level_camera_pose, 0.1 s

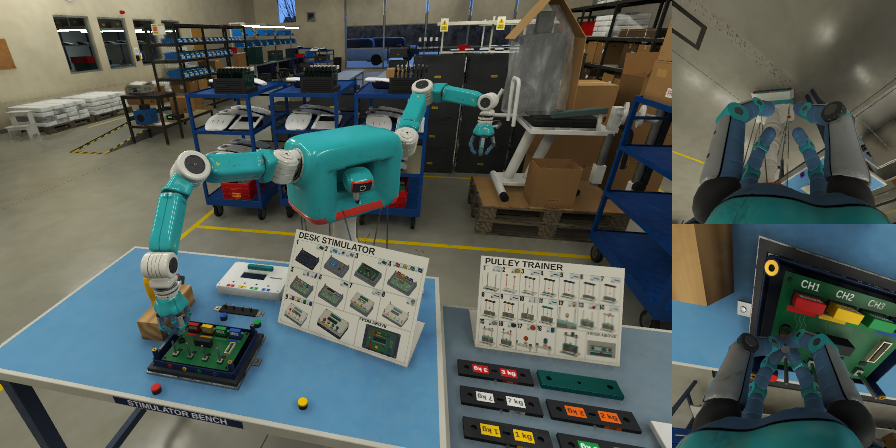R -460 724 790, 0 100 0, 73 0 -68, 4, tips 0 -8 121, 10 0 122, 0 10 123, -8 0 121. L 628 476 1602, 0 100 -2, 95 0 -31, 32, tips 0 23 123, 23 0 123, 0 -23 123, -23 0 123. Base. Camera 800, -1 45 89, 100 2 0
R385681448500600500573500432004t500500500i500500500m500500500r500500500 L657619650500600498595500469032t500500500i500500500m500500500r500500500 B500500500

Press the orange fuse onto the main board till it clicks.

R385682448503600499573497432000t501525479i461502457m502460453r533502470 L657619650500600498595500469033
